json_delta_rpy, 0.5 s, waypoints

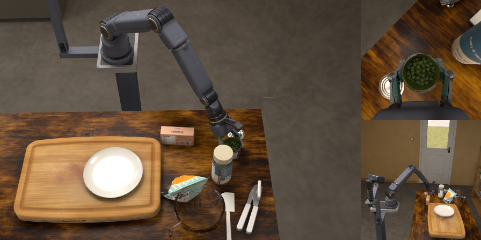R 536 433 20, 39 40 -83, 71 -70 0, 62. Camera 1501 261 1430, -62 -1 -79, 1 100 -2

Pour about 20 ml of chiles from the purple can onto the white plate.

{"arm": {"position": {"x": 1.0, "y": -4.8, "z": 73.0}, "rotation": {"roll": 0.0, "pitch": -0.1, "yaw": 2.1}, "grip": 0.59}}
